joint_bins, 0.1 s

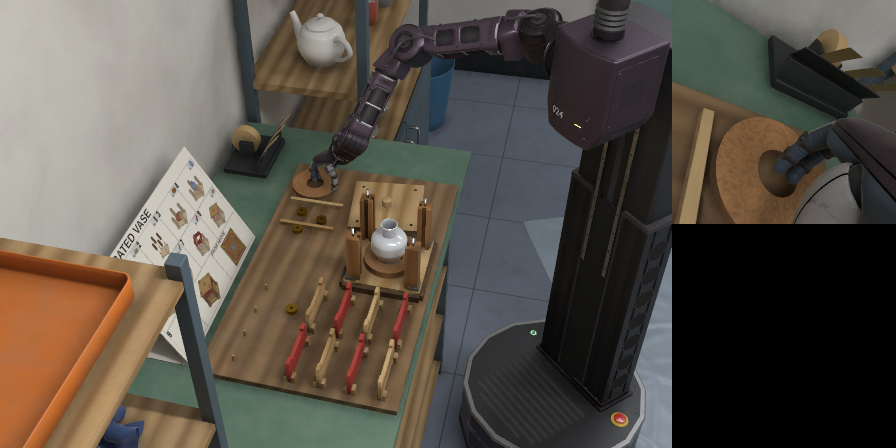R joints 68 56 -121 68 47 -51 125, 456 -484 51, 0 0 -100, 25 -97 0, 50, tips 12 8 105, 20 71 106, 6 71 105, -8 34 55, -18 33 50. Torso joints 823. Base. Camera 1241 1072 1468, -34 -66 -67, -87 49 -4

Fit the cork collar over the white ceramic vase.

124 125 129 122 128 131 128 157 128 128 128 128 128 128 128 128 128 128 128 128 128 128 128 128 128 128 128
